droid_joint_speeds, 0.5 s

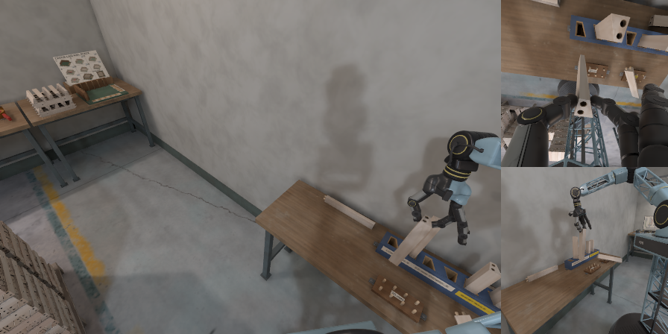R joints 98 51 73 104 132 -78 -55, 430 -465 386, -15 10 -98, -70 -72 3, 20, tips 0 -24 175, 30 108 170, 0 19 177, -30 98 175. Torso joints 579. Base. Camera 24 191 1021, 76 -10 -64, -13 -99 0

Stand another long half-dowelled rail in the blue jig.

[0.15, 0.01, -0.07, -0.15, -0.02, -0.07, -0.29, 0.97, 0.000, 0.000, 0.000, 0.000, 0.000, 0.000, 0.000, 0.000, 0.000, 0.000, 0.000, 0.000, -0.002, 0.000, 0.000, 0.000]
